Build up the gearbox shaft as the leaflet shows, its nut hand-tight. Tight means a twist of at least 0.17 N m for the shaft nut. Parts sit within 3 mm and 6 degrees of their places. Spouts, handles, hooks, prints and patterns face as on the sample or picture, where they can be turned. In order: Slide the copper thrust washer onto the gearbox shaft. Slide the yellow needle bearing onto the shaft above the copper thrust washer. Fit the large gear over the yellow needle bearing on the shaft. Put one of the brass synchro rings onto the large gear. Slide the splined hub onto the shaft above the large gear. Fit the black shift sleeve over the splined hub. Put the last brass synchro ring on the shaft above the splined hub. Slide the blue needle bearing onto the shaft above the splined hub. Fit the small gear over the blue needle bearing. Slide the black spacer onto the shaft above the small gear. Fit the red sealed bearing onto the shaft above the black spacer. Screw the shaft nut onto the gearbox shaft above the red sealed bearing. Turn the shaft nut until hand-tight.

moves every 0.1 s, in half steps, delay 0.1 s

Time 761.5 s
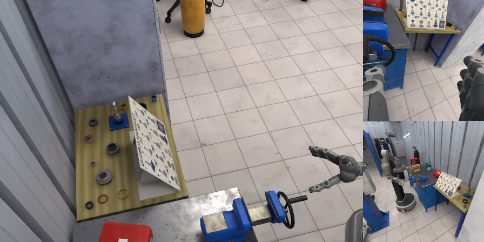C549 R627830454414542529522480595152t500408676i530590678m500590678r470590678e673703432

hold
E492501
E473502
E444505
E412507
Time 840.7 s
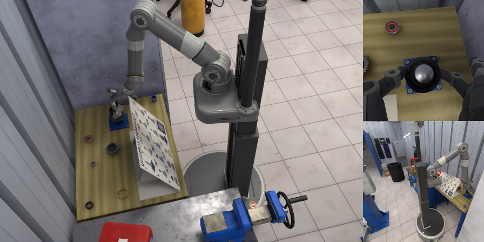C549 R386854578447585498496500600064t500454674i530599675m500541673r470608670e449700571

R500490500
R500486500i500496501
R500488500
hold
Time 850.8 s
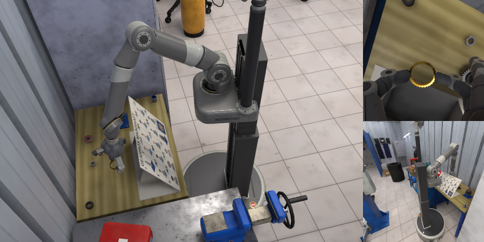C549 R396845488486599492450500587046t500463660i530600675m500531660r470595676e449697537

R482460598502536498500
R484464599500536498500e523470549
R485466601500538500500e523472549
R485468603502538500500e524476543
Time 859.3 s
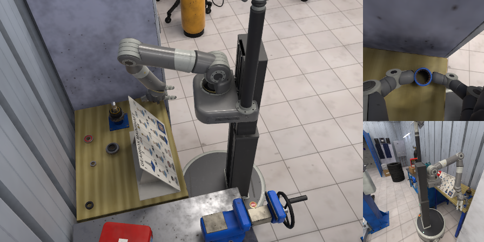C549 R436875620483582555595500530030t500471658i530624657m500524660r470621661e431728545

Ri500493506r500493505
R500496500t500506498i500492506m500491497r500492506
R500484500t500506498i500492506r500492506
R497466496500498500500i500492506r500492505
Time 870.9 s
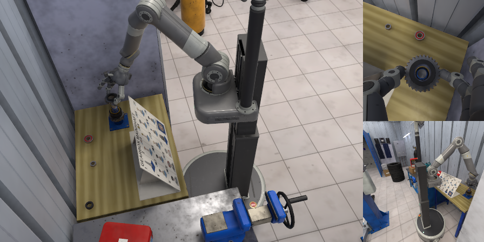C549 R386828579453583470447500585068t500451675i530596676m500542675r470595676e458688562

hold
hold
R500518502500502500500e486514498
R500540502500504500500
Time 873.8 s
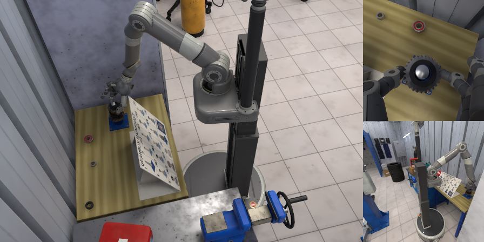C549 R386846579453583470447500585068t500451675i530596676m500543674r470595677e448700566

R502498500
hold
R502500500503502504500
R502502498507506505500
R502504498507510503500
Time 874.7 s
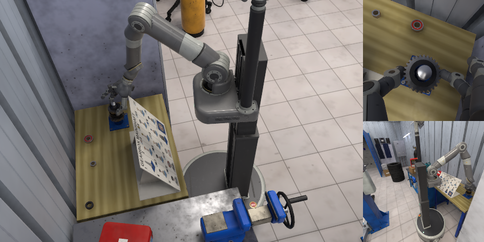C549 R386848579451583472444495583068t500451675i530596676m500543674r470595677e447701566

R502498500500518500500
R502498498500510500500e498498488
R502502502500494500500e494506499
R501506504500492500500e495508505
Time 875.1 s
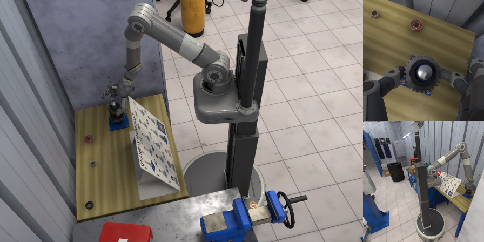C549 R386848579450583474448495585068t500451675i530596676m500543674r470595677e447701565

R500506502e497508505
hold
R502500500
hold
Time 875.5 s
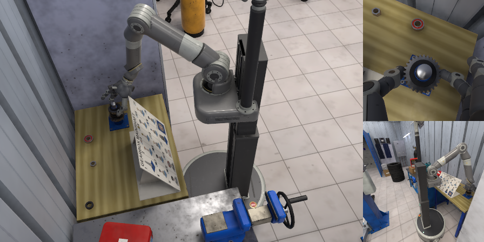C549 R386849579450583474447495585068t500451675i530596676m500543674r470595677e446702565

hold
R500498500t500521497i500499500m500471492
Rt500509499m500487498
R500492500t500500501i500501500m500500501
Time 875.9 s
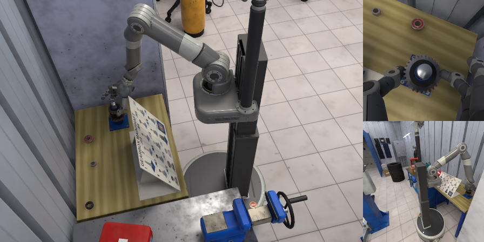C549 R386849579450583474447495585069t500451675i530595676m500543674r470595677e446702565

R500484500t500498501i500501500m500502504
R500468500t500497500m500503503
R502458500t500496500m500503502
R502472500t500493500i500511493m500507501r500512493
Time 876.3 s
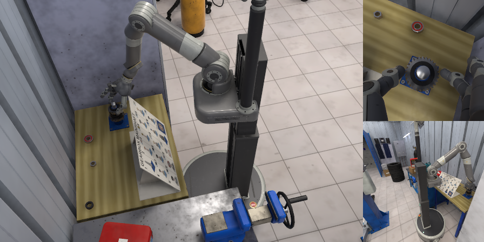C549 R386843579450583474447495585075t500449676i530596676m500546678r470595677e450697564

Rt500495500i500516491m500507500r500519490
Rt500497500i500517490m500506500r500520488
R500500500t500499500i500516489m500503500r500517488
Rt500501500i500512491r500507494
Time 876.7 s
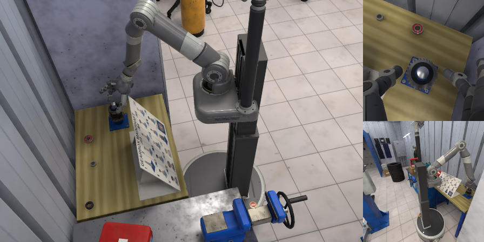C549 R386842579451583474447495585086t500443676i530614666m500553678r470614666e450696564

Rt500501500i500510491r500507494
Rt500501500
R495488497t500504500i500503497m500491497r500511491
R491470491500502500500t500512493m500488492
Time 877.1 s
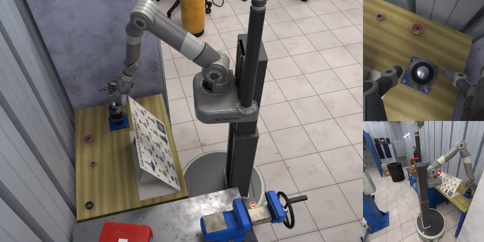C549 R386841579450583474447495585085t500444676i530620661m500552677r470616664e451696564

R474466472502508498500m500488490
R451482442501518496500t500512489
R434500421501524496500m500496494
R433514413503526495500t500505496i500503497m500497500e484512430
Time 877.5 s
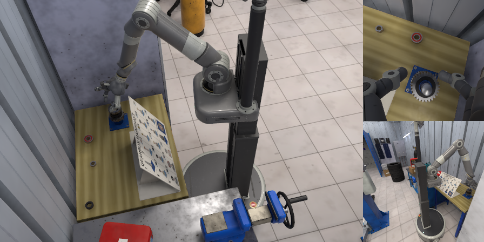C549 R376837568450584480457496590058t500458667i530621660m500539667r470625657e452693555

R442520407503526493500t500506501i500501499m500489498r500498502e481518426
R452522404503526493500t500500499i500503497m500500499r500500499e484522430
R459524401501526496500t500502501i500503497m500494497r500499501
R467528400501526494500t500508499i500499500m500487494r500497503
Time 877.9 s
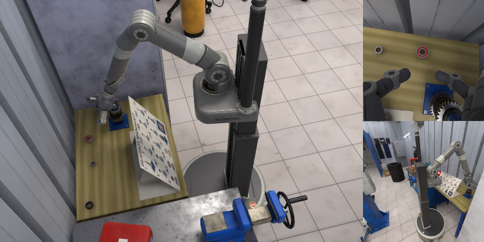C549 R365842547451587491476496597049t500462665i530620661m500535666r470622659e448697541

R477530396501526494500t500498498i500505496m500503499r500503497e486526445
R485530395501526494500i500505496m500507501r500503497
R491530394499524494500i500505496
R494530392499524494500i500505496
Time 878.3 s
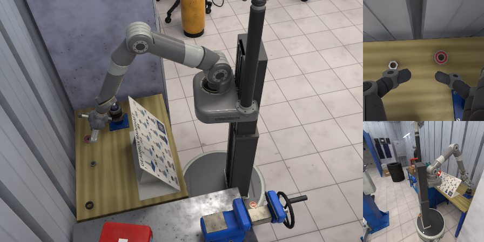C549 R361849525455589500495497600051t500462662i530622659m500536665r470624657e446704527

R499532395499526492500e496540432
R499532395499526492500e497542440
R499530397499526494500t500500499i500502498e498546442
R501528395497526494500t500499500
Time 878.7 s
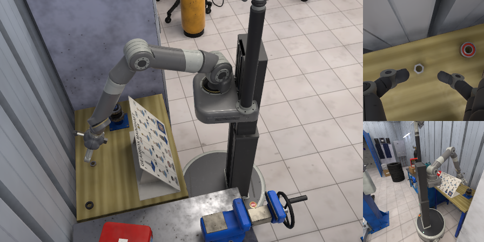C549 R361856502461592508515498599054t500460663i530623659m500538665r470625657e445713514

R501528395497526494500t500499500
R501528395497526494500t500500501i500503497
R503524396495526495500t500501500
R506520400495524495500
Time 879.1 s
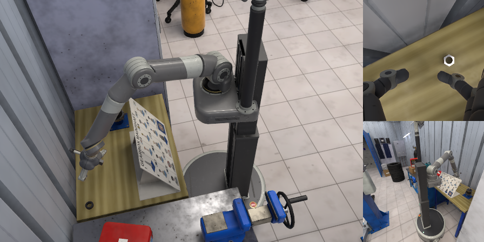C549 R361862478468594513535499594055t500460663i530623659m500538665r470625657e445726501

R507518408497522496500
R506518414497522496500e505564463
R505516421495520497500e500564472
R504516431495518497500
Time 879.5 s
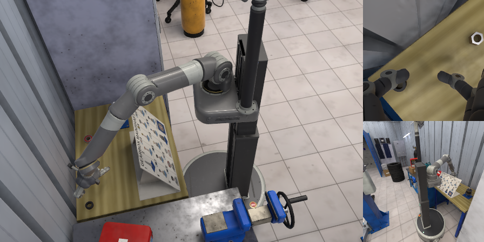C549 R363866459474595516551499586054t500460663i530623659m500538665r470625657e446740493

R507518436497516496500
R506520445498514498500
R504522457498510498500
R502522473498506500500
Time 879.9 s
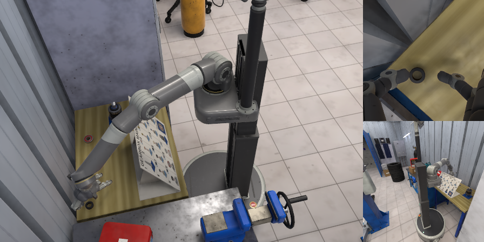C549 R364870447478596517560499580054t500460663i530623659m500538665r470625657e448755488

R500518486498504500500
hold
R500502498
hold
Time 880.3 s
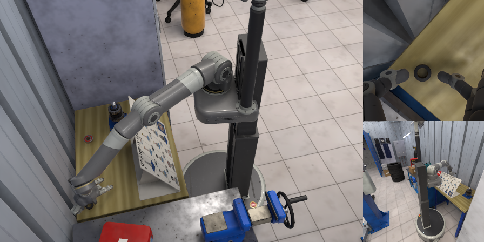C549 R364872445478596517562500579054t500460663i530623659m500538665r470625657e448760487

hold
R500516500t500505495i500502498m500495495
R500532500
R500534500
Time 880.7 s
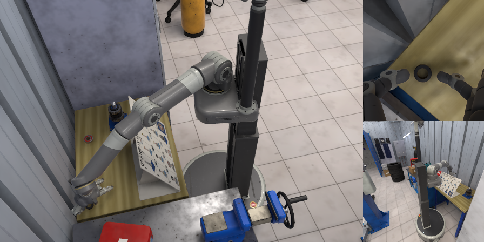C549 R365876445479596517561500579047t500464660i530622660m500534662r470625657e448764487

R500520498m500497499
R502508500m500494499
hold
Rt500501501m500495500
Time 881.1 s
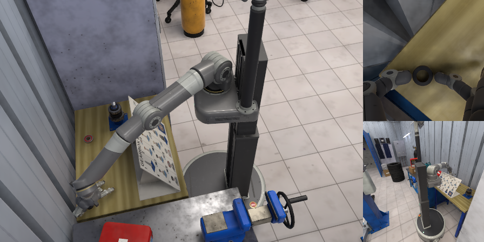C549 R365878445479596517561499579040t500465657i530621660m500529660r470625656e448767487

Rt500502500m500495500
R498502500t500506500m500500501
Rt500506500m500501500
Rt500503499m500497498r500498501
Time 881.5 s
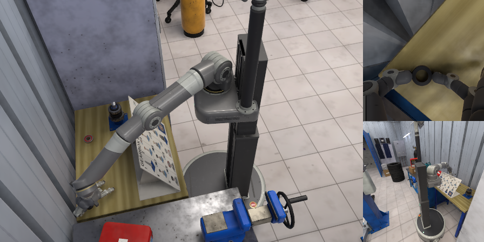C549 R365879445479596517561499579036t500468658i530621660m500528661r470626656e448767487

Rt500503498i500499500m500491496r500493506
Rt500505498i500496504m500487495
Rt500506498i500493506r500493506
R498500498i500493505m500489496r500493506
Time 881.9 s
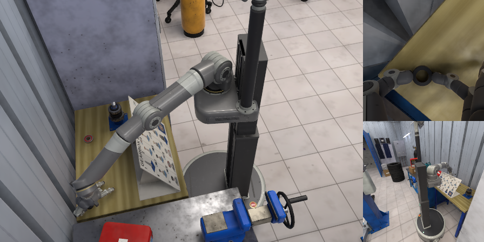C549 R365879445479596518561499579034t500468658i530617664m500525659r470624657e448767487

R498490498t500507497i500493505m500489496r500493506
R498476500498498502500i500493505r500492506
R499464506498496500500i500493505r500492506
R501462518498492498500r500492506
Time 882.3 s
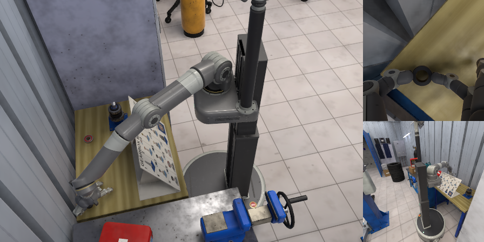C549 R365874445479596517560499580033t500468658i530609670m500525659r470616663e448760487

R502466530495488497500i500498501r500492505
R504472540495482495500i500501499r500492505
R506474552497478494500r500492505
R507478560497474492500r500492505
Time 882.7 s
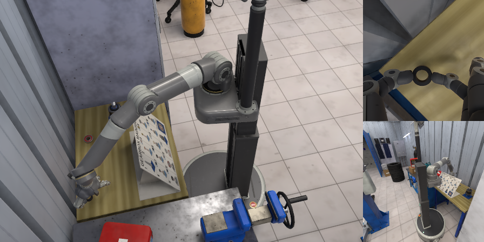C549 R366868454480597511549500587033t500468658i530603673m500525659r470607669e445744493

R506480568497470490500r500492505e472438569
R505480578497466490500r500491504
R504478582497466490500r500492504
R502476581497466492500
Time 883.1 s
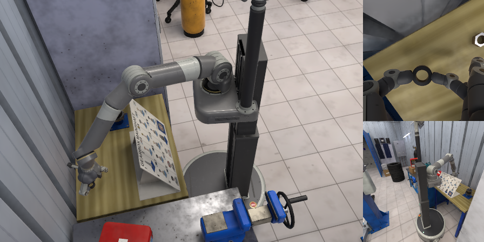C549 R367864470484599504526500597033t500468658i530603673m500525659r470597675e439730509

R500476581499464492500
R498474585499464494500
R497472587499464496500
R497470587501466496500
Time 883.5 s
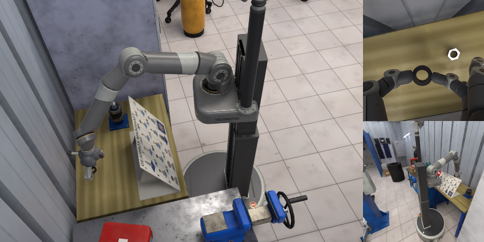C549 R367858488487599500498500600033t500468658i530603673m500525659r470595676e437721526

R496468585502466498500e496470583
R497468587500464500500e499472589
R499470591500464500500e505472586
R501470589500464498500e510476581
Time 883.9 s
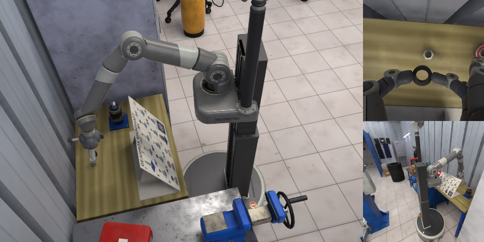C549 R366851508487599497471499596033t500468658i530603673m500525659r470595676e437714544

R505472588500464498500e514478583
R507472590498464500500
R511472589498466500500
R515474589498466502500
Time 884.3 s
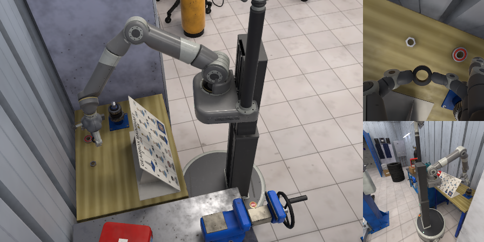C549 R368845527489599493446500584033t500468658i530603673m500525659r470595676e441709562

R519476586498466502500
R520474584498466502500
R522474584496468503500
R524474581496470503500e541494585
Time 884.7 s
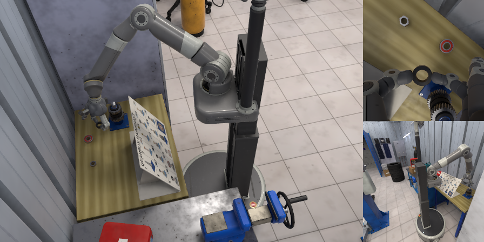C549 R372840546488599488426499567033t500468658i530603673m500525659r470595676e449705580

R525476577494472503500e542496583
R527476575494472503500e543498575
R527476571494472503500
R528480569492472501500
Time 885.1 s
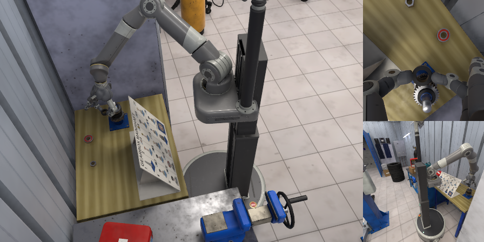C549 R378834562489598482413499550033t500468658i530603673m500525659r470595676e459704596

R528484567492474501500
R526488565492476503500
R521498549494482503500
R517510536496486501500m500490497
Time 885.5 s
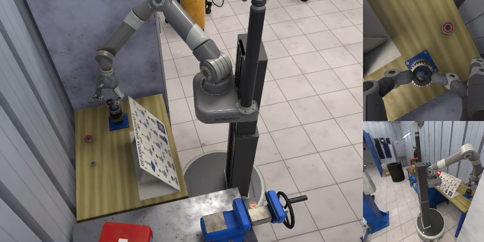C549 R384832575490596475406499534033t500468658i530603673m500525659r470595676e468706609

R509510517
hold
R500500500
hold
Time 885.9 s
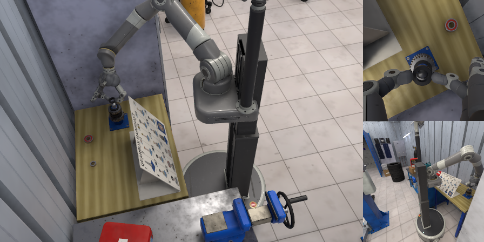C549 R385833578492596474405500530033t500469658i530603673m500525660r470595676e468708611

R500502500
R500510500
R500518500
R500524502
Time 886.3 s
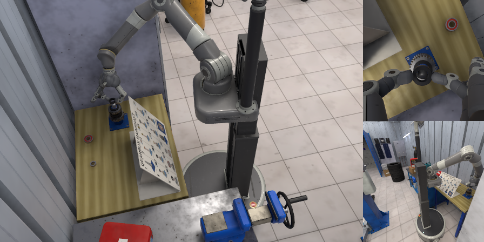C549 R385836578492596474405500531033t500469658i530603673m500525660r470595676e468709611

R500526500
R500528500
R500532500
R500528500e493522509
